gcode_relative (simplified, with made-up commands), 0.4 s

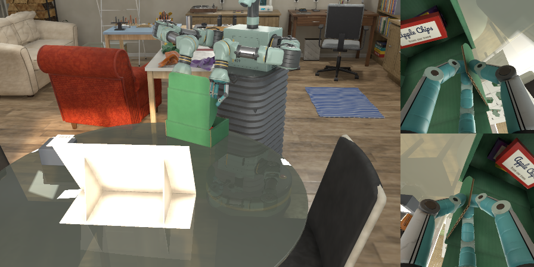R 593 -87 187, 40 -3 -92, 9 100 1, 0, tips 0 -10 147, 6 4 146, -5 4 146. L 584 120 187, 40 6 -92, -17 99 -1, 0, tips 0 11 147, 6 -3 146, -5 -4 145. Base. Camera 1921 981 762, -74 -53 -41, -57 82 -2

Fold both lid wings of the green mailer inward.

T1 G91 G1 X-22.0 Y-3.0 Z-23.1 A0.2 B-10.4 C1.6 S1.5
T2 G91 G1 X-21.8 Y1.3 Z-23.2 A0.6 B-10.0 C-1.7 S0.9
